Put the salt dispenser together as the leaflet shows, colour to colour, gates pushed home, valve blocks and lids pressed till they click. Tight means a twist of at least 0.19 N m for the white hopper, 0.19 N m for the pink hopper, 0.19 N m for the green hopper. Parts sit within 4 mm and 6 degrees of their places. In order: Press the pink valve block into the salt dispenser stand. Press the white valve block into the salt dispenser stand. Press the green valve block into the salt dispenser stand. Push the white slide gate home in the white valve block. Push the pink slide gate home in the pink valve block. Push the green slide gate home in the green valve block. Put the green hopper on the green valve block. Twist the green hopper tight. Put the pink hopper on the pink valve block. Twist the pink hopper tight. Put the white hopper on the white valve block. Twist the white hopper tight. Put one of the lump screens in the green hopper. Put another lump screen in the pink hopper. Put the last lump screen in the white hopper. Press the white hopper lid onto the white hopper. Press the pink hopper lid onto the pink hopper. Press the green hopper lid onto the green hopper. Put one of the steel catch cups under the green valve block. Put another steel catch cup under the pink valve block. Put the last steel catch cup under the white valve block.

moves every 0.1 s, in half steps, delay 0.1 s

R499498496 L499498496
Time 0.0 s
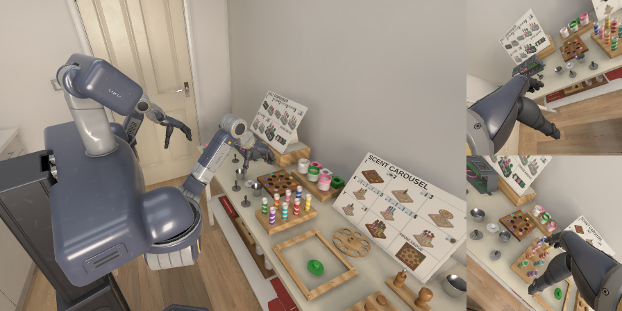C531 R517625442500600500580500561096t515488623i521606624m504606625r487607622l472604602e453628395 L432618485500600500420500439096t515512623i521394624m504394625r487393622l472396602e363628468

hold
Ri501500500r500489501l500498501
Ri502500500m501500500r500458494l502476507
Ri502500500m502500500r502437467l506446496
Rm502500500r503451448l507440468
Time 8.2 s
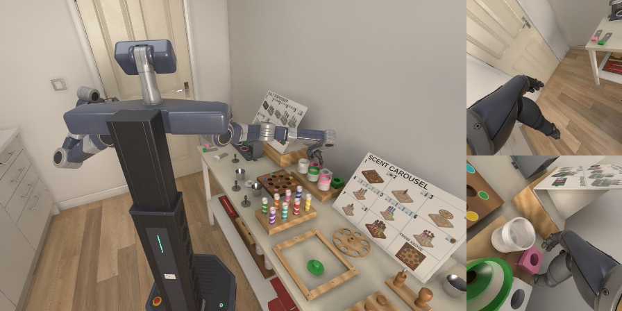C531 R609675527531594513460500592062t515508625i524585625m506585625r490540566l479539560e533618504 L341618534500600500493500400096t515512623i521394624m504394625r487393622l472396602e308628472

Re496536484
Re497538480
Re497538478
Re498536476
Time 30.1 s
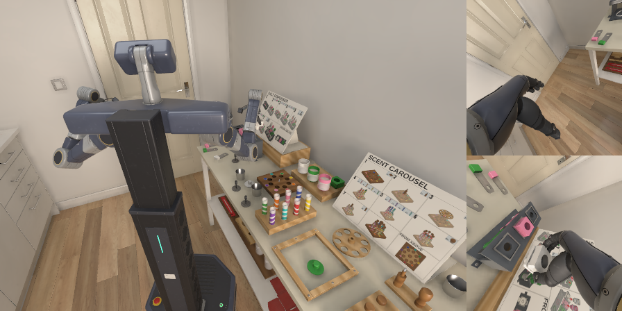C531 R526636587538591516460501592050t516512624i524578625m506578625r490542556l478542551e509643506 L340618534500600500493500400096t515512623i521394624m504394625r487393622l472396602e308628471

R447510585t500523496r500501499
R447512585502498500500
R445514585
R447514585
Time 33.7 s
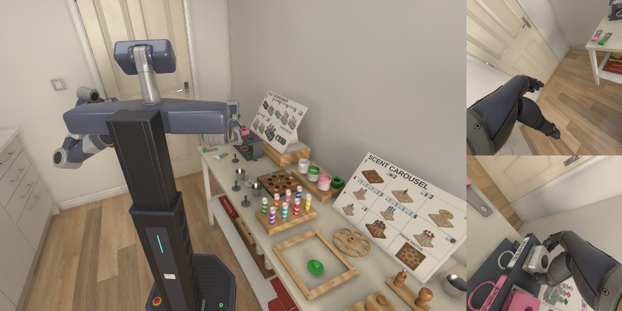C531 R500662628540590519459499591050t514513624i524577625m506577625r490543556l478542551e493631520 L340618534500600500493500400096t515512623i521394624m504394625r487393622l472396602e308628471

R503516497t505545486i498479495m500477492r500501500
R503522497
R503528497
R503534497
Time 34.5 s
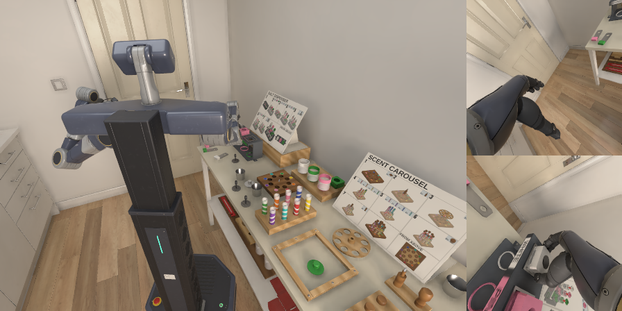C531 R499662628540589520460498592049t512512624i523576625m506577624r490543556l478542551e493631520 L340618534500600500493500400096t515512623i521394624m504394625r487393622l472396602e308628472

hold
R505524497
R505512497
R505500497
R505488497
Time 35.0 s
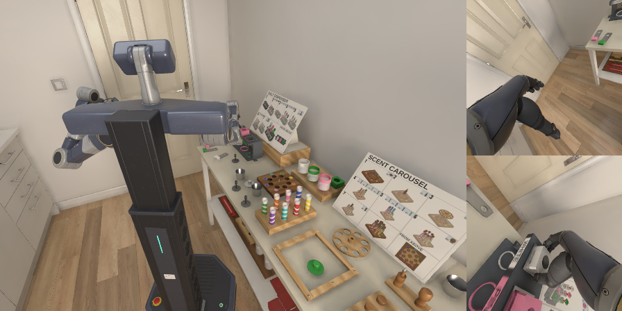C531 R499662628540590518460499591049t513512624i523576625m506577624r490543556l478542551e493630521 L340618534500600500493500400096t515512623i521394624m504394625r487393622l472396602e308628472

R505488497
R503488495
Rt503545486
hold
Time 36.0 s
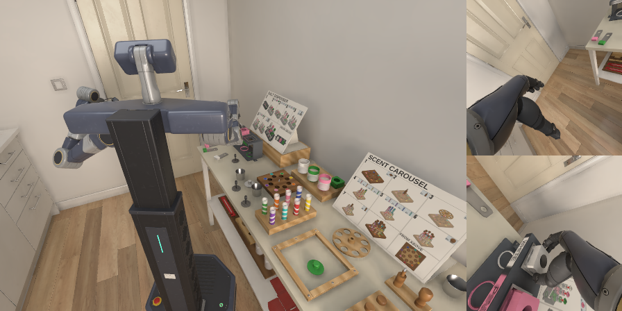C531 R500660628540590518459499591055t515510624i523580625m506580625r490543556l478542551e494630520 L340618534500600500493500400096t515512623i521394624m504394625r487393622l472396602e308628471

Rt500494500i500508500m500508500r500498503l500499504
Rt500497500i500505500m500507500r500499503l500499503
R501500498t501500500i500502500m500502500r500498506l501498506
Rr500499503l500499503
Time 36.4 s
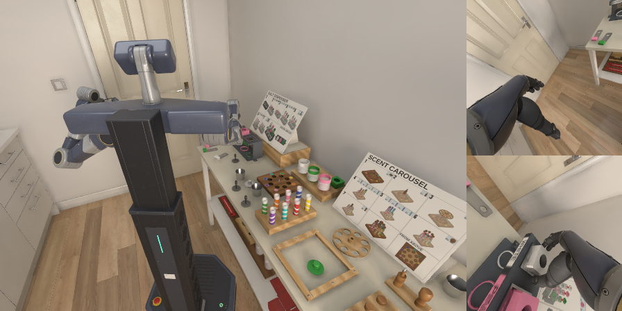C531 R500661628540590518459499591066t515506624i524586625m507587625r490542560l478540555e494630520 L340618534500600500493500400096t515512623i521394624m504394625r487393622l472396602e308628471

R501496496t500502500l500500503
R502482493r500500502l500500502
R506466490
R515458476
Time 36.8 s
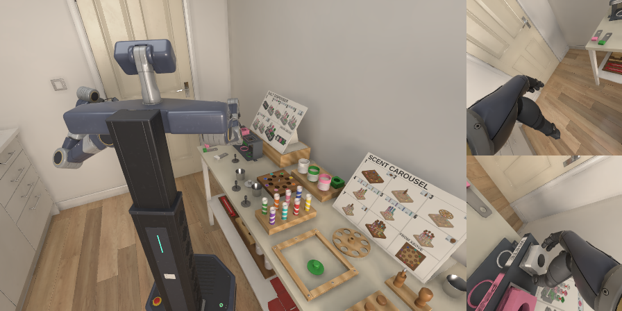C531 R500657627540590518459499591064t515507624i524586625m507586625r490541563l478539558e494630521 L340618534500600500493500400096t515512623i521394624m504394625r487393622l472396602e308628471

R525460457r500500502l501500501
R539478433
R553494415
R559504405r500499501
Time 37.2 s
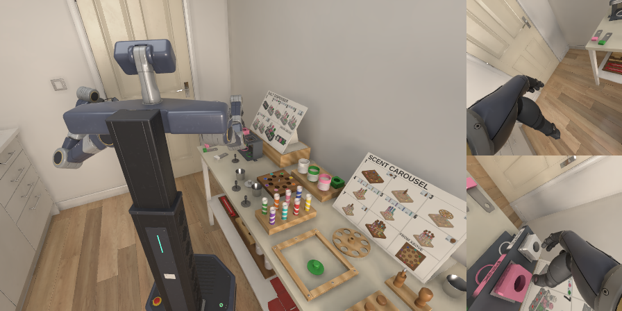C531 R508651614540590519459499591063t515507624i524586625m507586625r490541565l479539559e499639513 L340618534500600500493500400096t515512623i521394624m504394625r487393622l472396602e308628471

R559504403
R557506404
R557506406
R557506406
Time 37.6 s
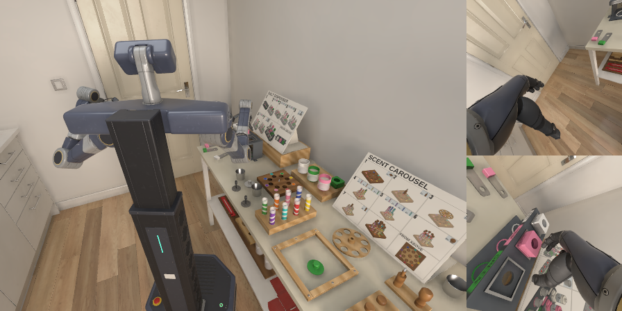C531 R521653594540590519459499591063t515507624i524586625m507586625r490540566l479539559e504650500 L340618534500600500493500400096t515512623i521394624m504394625r487393622l472396602e308628471

R559508405
R559512405
R557512406496502501500
R557512404
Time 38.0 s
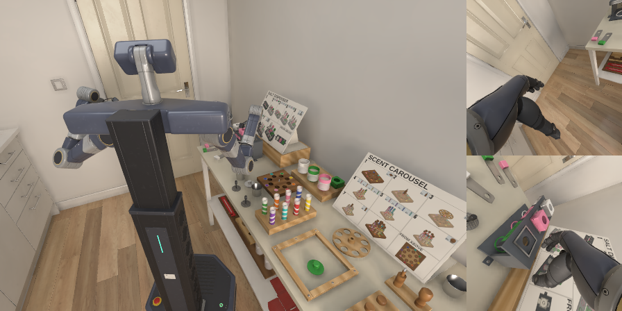C531 R534655573540590518460499592063t515507624i524586625m507586625r490540566l479539559e505657488 L340618534500600500493500400096t515512623i521394624m504394625r487393622l472396602e308628472

R557512406
R560512407
R562510409
R567510412
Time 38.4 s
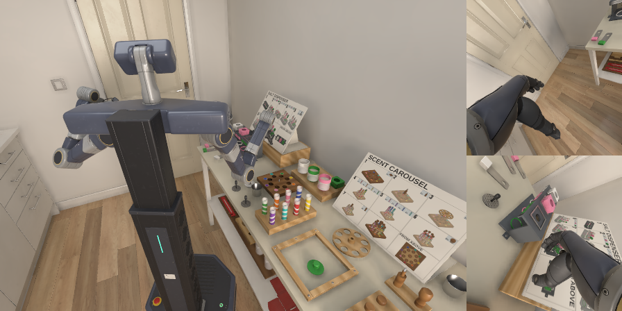C531 R547657553540590518460500592063t515507624i524586625m507586625r490540566l479539559e505661478 L340618534500600500493500400096t515512623i521394624m504394625r487393622l472396602e308628472

R570512417
R576512422
R581512427
R584510430
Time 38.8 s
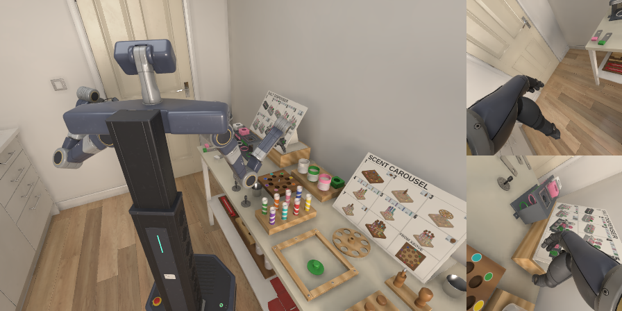C531 R564660536540590518460500592063t515507624i524586625m507586625r490540566l479539559e509661474 L340618534500600500493500400096t515512623i521394624m504394625r487393622l472396602e308628472

R584512432e539486482
R584512432
R584510432
R584510432
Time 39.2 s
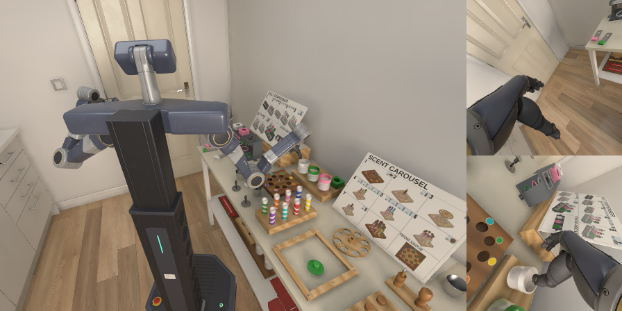C531 R583662521539590517460500592063t515507624i524586625m507586625r490540566l479539559e518657470 L341618534500600500493500400096t515512623i521394624m504394625r487393622l472396602e308628472

R584510432499502502500
R584510432
R584510432
R584512432
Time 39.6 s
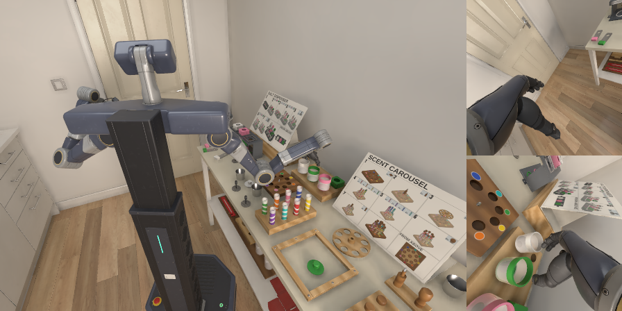C531 R602665506538591517460500592063t515507624i524586625m507586625r490540566l479539559e530649466 L341618534500600500493500400096t515512623i521394624m504394625r487393622l472396602e308628472

R583514435
R578526438
R570540442
R551538457
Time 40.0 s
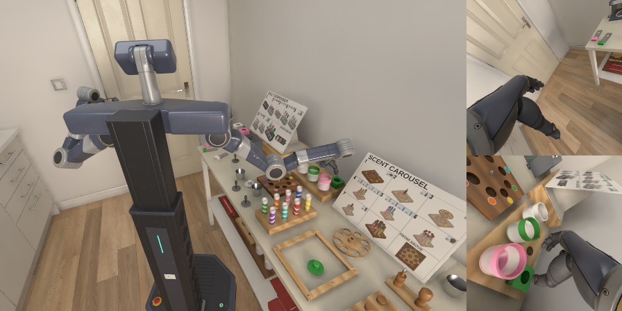C531 R620671493538591517460499592063t515507624i524586625m507586625r490540566l479539559e541637460 L341618534500600500493500400096t515512623i521394624m504394625r487393622l472396602e308628472

R532526472
R513514487
hold
hold
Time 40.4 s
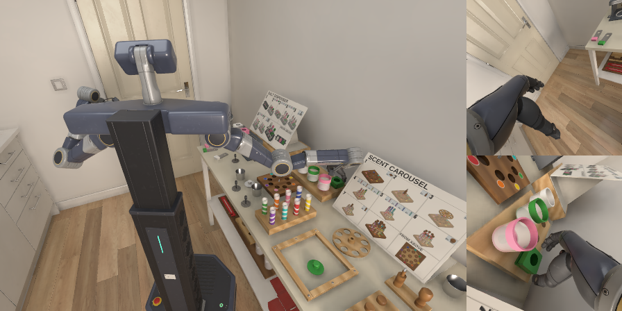C531 R625675489538591517461500592063t515507624i524586625m507586625r490540566l479539559e544633458 L341618534500600500493500400096t515512623i521394624m504394625r487393622l472396602e308628472

hold
R500498498
hold
R500504498
R500514500
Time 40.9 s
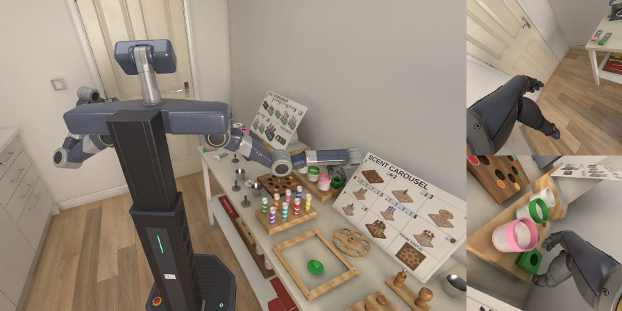C531 R625676489539591516461500592063t515507624i524586625m507586625r490540566l479539559e544633458 L341618534500600500493500400096t515512623i521394624m504394625r487393622l472396602e308628472

R500524500
R500526500
R498526499
R498522499
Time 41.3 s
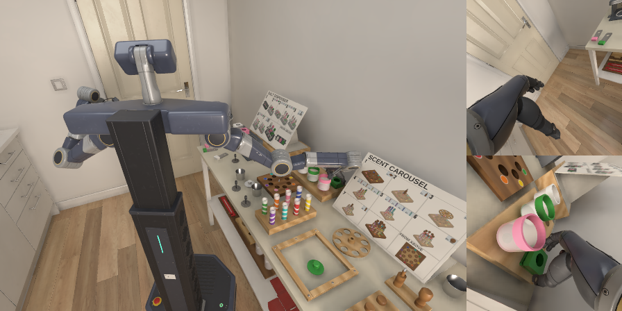C531 R625682490538591517461500592063t515507624i524586625m507586625r490540566l479539559e544633458 L341618534500600500493500400096t515512623i521394624m504394625r487393622l472396602e308628472

R497514497
R500506498
R500500498
hold
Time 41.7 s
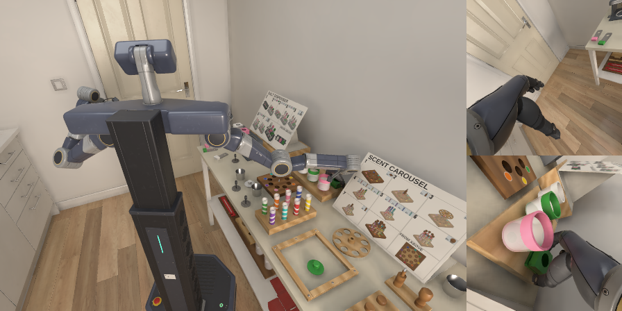C531 R625684490538591517461500592063t515507624i524586625m507586625r490540566l479539559e544633458 L341618534500600500493500400096t515512623i521394624m504394625r487393622l472396602e308628472

hold
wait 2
R496498499
R496498501
hold
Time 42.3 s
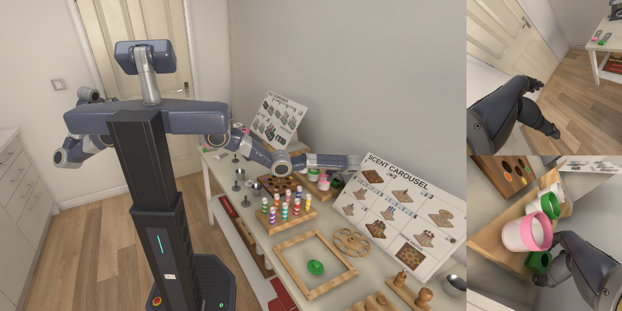C531 R624684490538591516461500592063t515507624i524586625m507586625r490540566l479539559e543634458 L341618534500600500493500400096t515512623i521394624m504394625r487393622l472396602e308628472

hold
hold
Rt500505500i500495500m500495500
hold
Rt500505500i500495500m500495500
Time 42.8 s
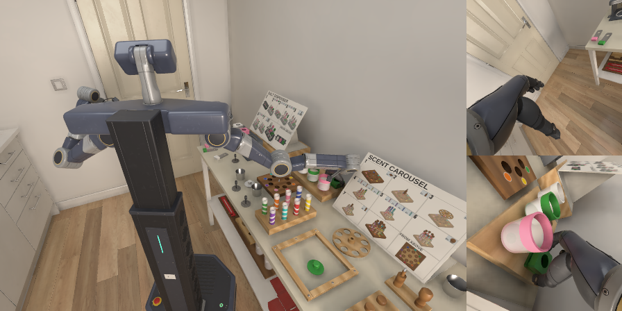C531 R624684490538591516461500592058t515510624i524583625m507583625r490540566l479539559e543634458 L341618534500600500493500400096t515512623i521394624m504394625r487393622l472396602e308628472

Rt500504500i500495500m500495500
Rt500499500i500495500m500495500
Rt500507500i500497500m500497499
Rt501517498i499495499m500495498r500500497l500500498
Rt502525496i499492499m499492498
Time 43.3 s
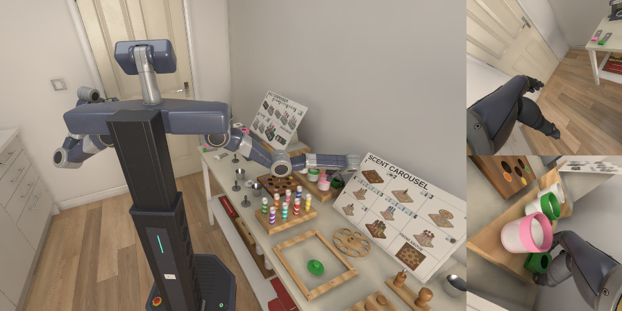C531 R624684490538591516461500592053t515511625i524579625m507579625r490540566l479539559e543634458 L341618534500600500493500400096t515512623i521394624m504394625r487393622l472396602e308628472

R500490498t502522496i499491499r500500497l501500497
R498474499t501523496i499488498m500488497r500500497
R498456499t501522496i499487498l501500498
R496444499r500500497l500500498
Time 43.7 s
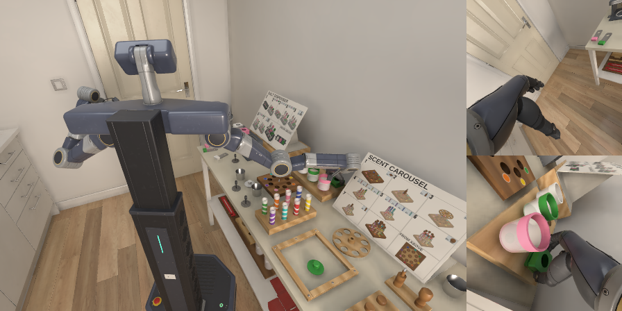C531 R624680490538591516461500592051t515514624i523579625m506580625r491540561l479540556e543634458 L341618534500600500493500400096t515512623i521394624m504394625r487393622l472396602e308628472

R488430503
R474418512r499500497l500500498
R460412520
R447414527r500501498l500501498
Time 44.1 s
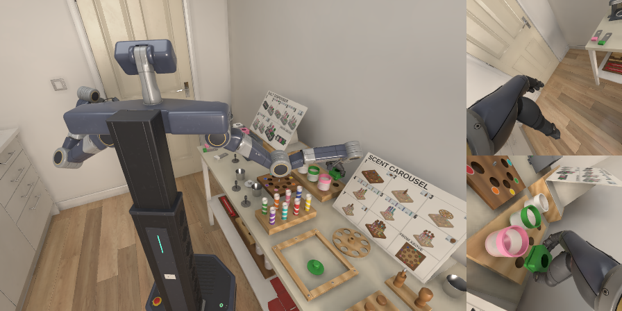C531 R621664492539591516461500592050t515514624i524579625m507579625r490540558l479540553e542636461 L341618534500600500493500400096t515512623i521394624m504394625r487393622l472396602e308628472

R434428533
R423450539
R414472545m499488498r499501499l500501499
R409490549500498500500
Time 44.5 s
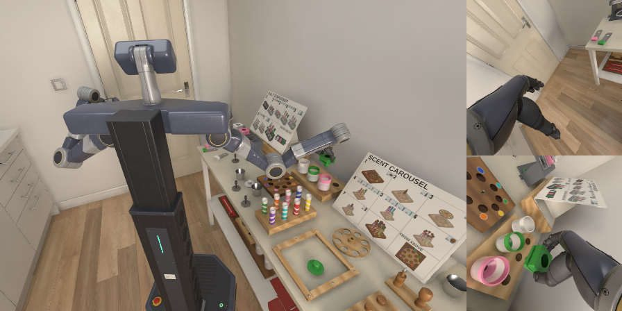C531 R605650500539591516461500592050t515514624i524579625m507579625r491541557l479541552e535644466 L341618534500600500493500400096t515512623i521394624m504394625r487393622l472396602e308628472

R407498549
R405500550r500502499
R407502551
R407502551
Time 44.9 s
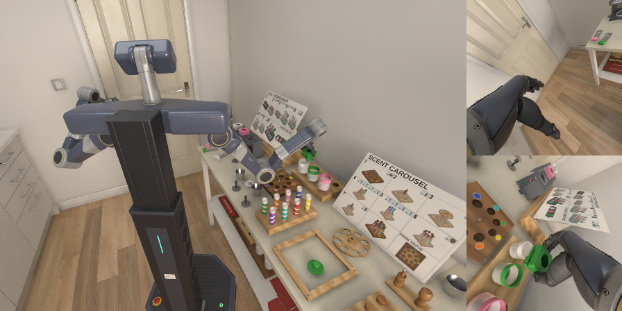C531 R585650511540590516460501592050t515514624i523579625m506579625r490542556l478541551e523654470 L341618534500600500493500400096t515512623i521394624m504394625r487393622l472396602e308628472

R409500551
R412500554
R416502560
R421500566
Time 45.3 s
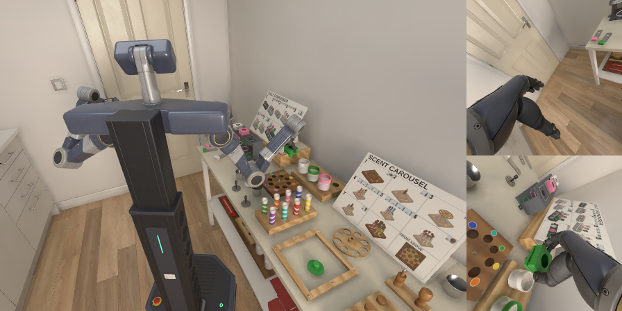C531 R565650523539590516460501592050t515514624i523579625m506579625r490543556l478541551e512660473 L340618534500600500493500400096t515512623i521394624m504394625r487393622l472396602e308628472

R427500573
R433500580
R438500583
R442498584
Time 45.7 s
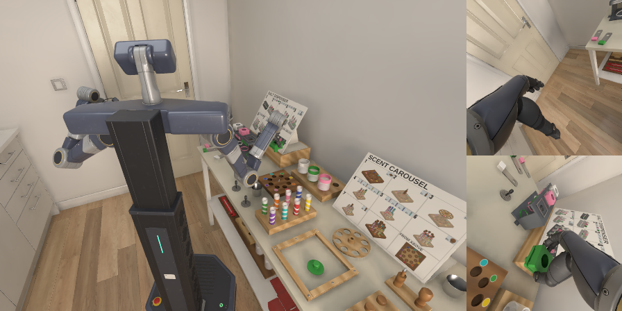C531 R548651541539591516460501592050t515514624i523579625m506579625r490543556l478541551e507661478 L340618534500600500493500400096t515512623i521394624m504394625r487393622l472396602e308628472

R442498584502498500500
R443500586
R443500586
R443498586
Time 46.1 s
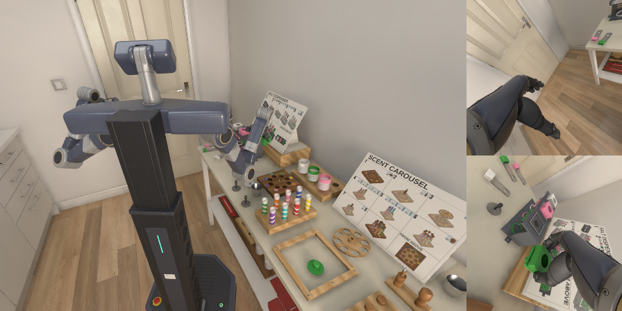C531 R535651560539591516460501591050t515514624i523579625m506579625r490543556l478541551e505659485 L340618534500600500493500400096t515512623i521394624m504394625r487393622l472396602e308628472

R444498584
R446500581
R453502569e500482533
R467502549
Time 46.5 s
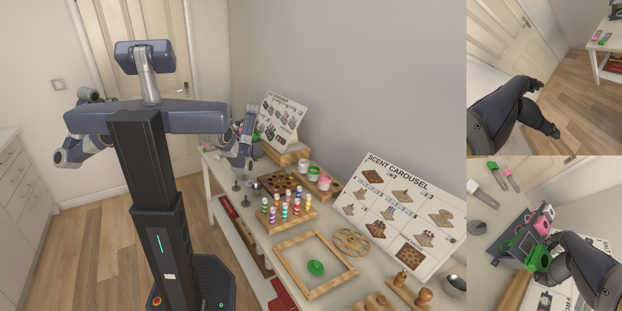C531 R522651579539591517459501591050t515514624i523579625m506579625r490543556l478541551e504654494 L340618534500600500493500400096t515512623i521394624m504394625r487393622l472396602e308628472

R484502527t500522496
R494500508
hold
hold
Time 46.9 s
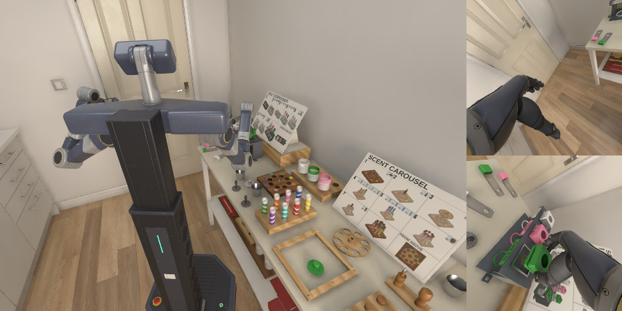C531 R519652584539590517460501591050t515514624i523579625m506579625r490543556l478541551e504653496 L340618534500600500493500400096t515512623i521394624m504394625r487393622l472396602e308628472

R501500498
R502504500502500500500
R502514500
R501520498502500500500
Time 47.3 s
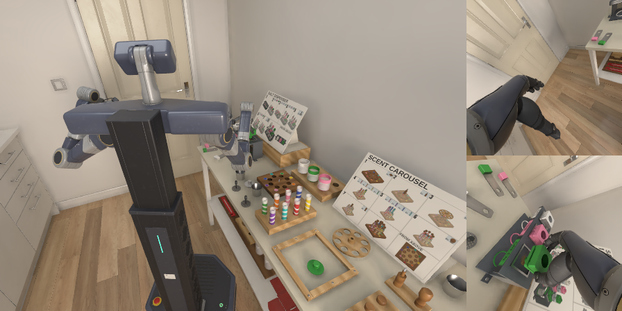C531 R519652585539590518459500591050t514514624i523579625m506579625r490543556l478541551e503654495 L340618534500600500493500400096t515512623i521394624m504394625r487393622l472396602e308628472

R501524498
R501524498
R501524498
R501518498
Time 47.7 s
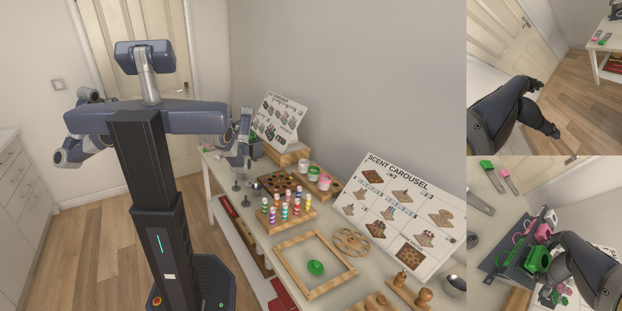C531 R519658585539590518459499591050t514514624i523579625m506579625r490543556l478541551e502657492 L340618534500600500493500400096t515512623i521394624m504394625r487393622l472396602e308628472

R501514498
R501510498
R500508498
R500506498
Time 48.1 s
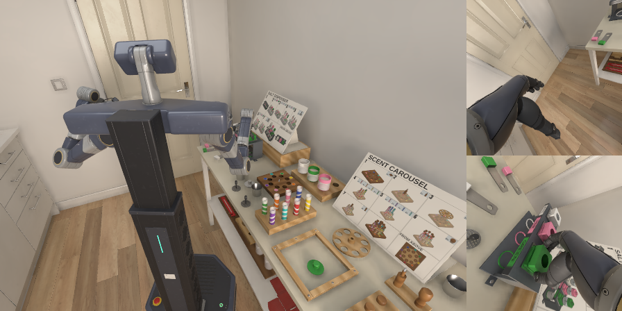C531 R519661585539590518459499591050t514514624i523579625m506579625r490543556l478541551e501657490 L340618534500600500493500400096t515512623i521394624m504394625r487393622l472396602e308628472

hold
hold
R501508498t503534492i499483497m500483495r500500501
R501512498t505542487i499479496m500479493
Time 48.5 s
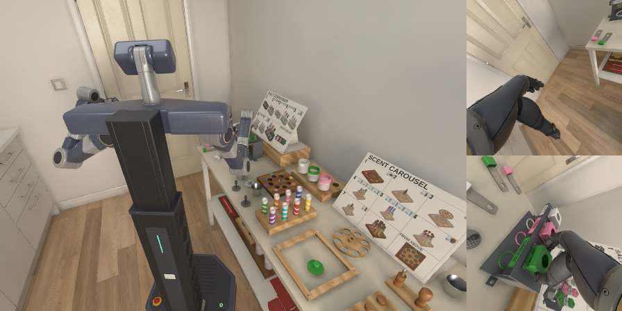C531 R519662585540590518460499591050t514513624i523579625m506579625r490543556l478541551e501658490 L340618534500600500493500400096t515512623i521394624m504394625r487393622l472396602e308628472

R501516498t505543487i499479496
R501522498t505544486i498478495m499478493r500500499
R501528498
R501534498
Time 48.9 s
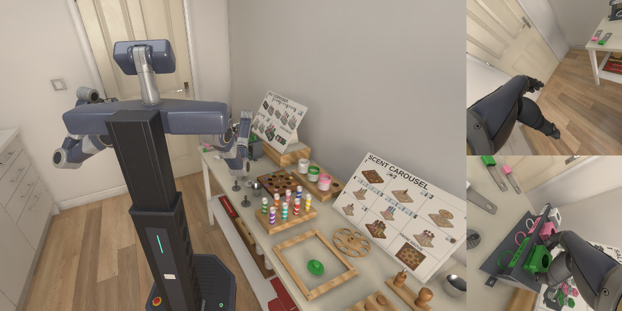C531 R519662585540589520460498592049t513514624i523578625m506579625r490543556l478541551e501658490 L340618534500600500493500400096t515512623i521394624m504394625r487393622l472396602e308628472

R502536500
R504538499
R504538499
hold
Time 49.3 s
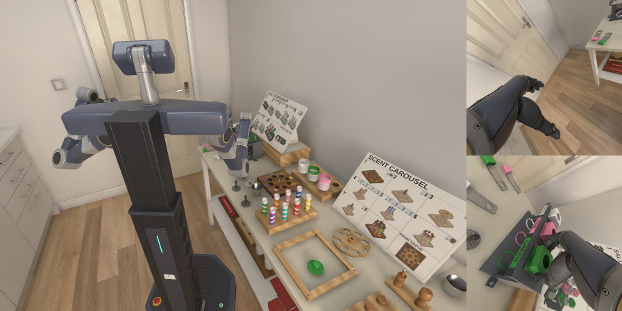C531 R519662584541589520460497592049t511514624i523578625m505578625r490543556l478541551e500658489 L340618533500600500493500400096t515512623i521394624m504394625r487393622l472396602e308628472

hold
R504524499
R504512499
R504500499
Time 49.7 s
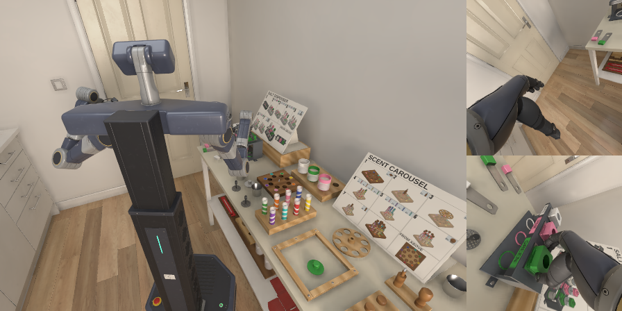C531 R519662585540590519460499592049t512513624i523577625m506578625r490543556l478541551e501658490 L340618534500600500493500400096t515512623i521394624m504394625r487393622l472396602e308628472

R504490499
R501490498
hold
hold
